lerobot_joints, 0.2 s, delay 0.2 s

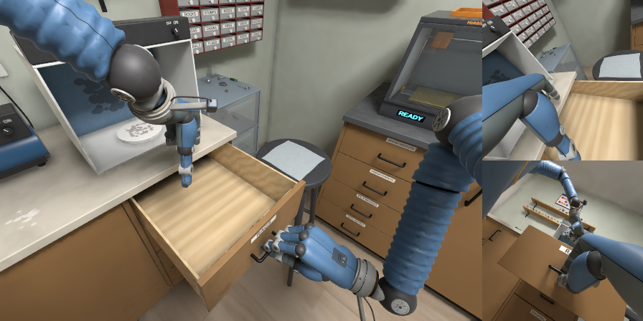R joints 92 21 0 122 -84 97 -31, 413 -99 717, 43 72 -54, 28 47 84, 0, tips 27 70 196, 30 90 199, 11 72 101, -19 69 90. L joints 152 14 30 128 77 34 -73, 586 131 941, 0 0 -100, -100 0 0, 110, tips 27 18 196, 27 -166 197, 11 -70 120, -18 -65 107. Torso joints 151. Camera 104 -2 1325, 77 -2 -64, -2 -100 0
{"right_j1.pos": 92.0, "right_j2.pos": 21.2, "right_j3.pos": 0.4, "right_j4.pos": 122.4, "right_j5.pos": -83.5, "right_j6.pos": 97.4, "right_j7.pos": -30.8, "right_grip.pos": 0, "right_thumb_x.pos": 27.4, "right_thumb_y.pos": 69.7, "right_thumb_z.pos": 195.7, "right_index_x.pos": 29.9, "right_index_y.pos": 89.9, "right_index_z.pos": 199.3, "right_middle_x.pos": 11.0, "right_middle_y.pos": 72.2, "right_middle_z.pos": 101.3, "right_ring_x.pos": -18.7, "right_ring_y.pos": 69.1, "right_ring_z.pos": 90.1, "left_j1.pos": 152.2, "left_j2.pos": 14.1, "left_j3.pos": 30.1, "left_j4.pos": 127.6, "left_j5.pos": 77.3, "left_j6.pos": 33.9, "left_j7.pos": -73.5, "left_grip.pos": 72, "left_thumb_x.pos": 26.6, "left_thumb_y.pos": 17.7, "left_thumb_z.pos": 196.3, "left_index_x.pos": 26.5, "left_index_y.pos": -166.5, "left_index_z.pos": 197.4, "left_middle_x.pos": 10.6, "left_middle_y.pos": -70.2, "left_middle_z.pos": 120.2, "left_ring_x.pos": -18.5, "left_ring_y.pos": -64.9, "left_ring_z.pos": 106.7, "t1.pos": 150.7}

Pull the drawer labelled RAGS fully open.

{"right_j1.pos": 91.8, "right_j2.pos": 21.9, "right_j3.pos": -0.8, "right_j4.pos": 122.7, "right_j5.pos": -85.0, "right_j6.pos": 98.1, "right_j7.pos": -31.3, "right_grip.pos": 0, "right_thumb_x.pos": 29.5, "right_thumb_y.pos": 88.2, "right_thumb_z.pos": 188.4, "right_index_x.pos": 33.7, "right_index_y.pos": 65.4, "right_index_z.pos": 189.5, "right_middle_x.pos": 10.9, "right_middle_y.pos": 71.5, "right_middle_z.pos": 101.5, "right_ring_x.pos": -18.7, "right_ring_y.pos": 68.8, "right_ring_z.pos": 90.2, "left_j1.pos": 152.2, "left_j2.pos": 14.1, "left_j3.pos": 30.1, "left_j4.pos": 127.6, "left_j5.pos": 77.3, "left_j6.pos": 33.9, "left_j7.pos": -73.4, "left_grip.pos": 72, "left_thumb_x.pos": 26.5, "left_thumb_y.pos": 17.3, "left_thumb_z.pos": 196.4, "left_index_x.pos": 26.4, "left_index_y.pos": -166.5, "left_index_z.pos": 197.3, "left_middle_x.pos": 10.6, "left_middle_y.pos": -70.2, "left_middle_z.pos": 120.0, "left_ring_x.pos": -18.5, "left_ring_y.pos": -64.9, "left_ring_z.pos": 106.5, "t1.pos": 150.7}
